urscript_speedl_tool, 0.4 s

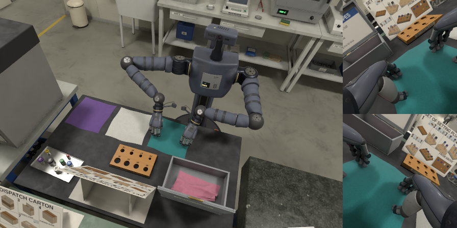R 0 1183 818, 14 99 -8, -26 -4 -96, 46, tips 15 16 124, 21 77 125, 4 77 125, -13 77 121, -28 80 110. L 152 1183 765, -16 99 3, 42 4 91, 46, tips 15 -16 124, 21 -77 126, 4 -78 126, -13 -78 121, -28 -80 109. Base. Camera 2005, 5 77 63, 100 -6 0

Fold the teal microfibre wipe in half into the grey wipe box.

speedl(in_tool([-0.002, -0.002, 0.016, 0.00, 0.00, 0.00]), a=5) # right
rq_move(133) # right
set_thumb([0.000, 0.000, 0.000]) # right
set_index([0.000, 0.000, 0.000]) # right
set_middle([0.000, 0.000, 0.000]) # right
set_ring([0.000, 0.000, 0.000]) # right
set_little([0.000, 0.000, 0.000]) # right
speedl(in_tool([-0.003, 0.000, 0.016, 0.00, 0.00, 0.00]), a=5) # left
rq_move(134) # left
set_thumb([0.000, 0.000, 0.000]) # left
set_index([0.000, 0.000, 0.000]) # left
set_middle([0.000, 0.000, 0.000]) # left
set_ring([0.000, 0.000, 0.000]) # left
set_little([0.000, 0.000, 0.000]) # left
set_base([0.000, 0.000, 0.000])
